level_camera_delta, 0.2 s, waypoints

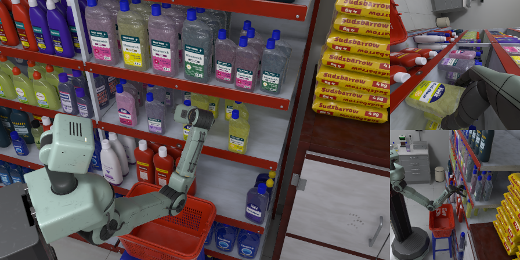R -20 1038 1334, 31 61 73, -92 0 39, 91, tips 19 3 149, 27 115 152, 5 111 150, -16 109 145. Base. Camera 2247, 0 64 77, 100 0 0

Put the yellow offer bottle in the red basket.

R500500500500500500479t501531499i500487502m500491500r500502500 B501500500
